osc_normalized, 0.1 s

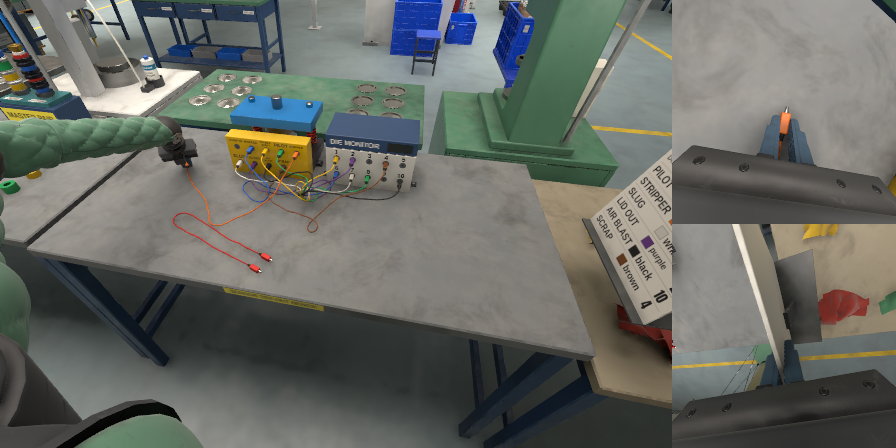R 775 -476 380, -3 20 -98, 13 -97 -20, 4. L 867 858 17, 39 30 -87, 60 -80 0, 12. Base. Head 19 45. Camera 142 28 668, 67 24 -71, 33 -94 0

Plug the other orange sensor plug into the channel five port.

[0.000, 0.000, 0.000, 0.000, 0.000, 0.000, 1.00, -0.011, -0.041, 0.076, 0.000, 0.001, -0.007, 0.88, 0.000, 0.000, 0.000, 0.000, 0.000]
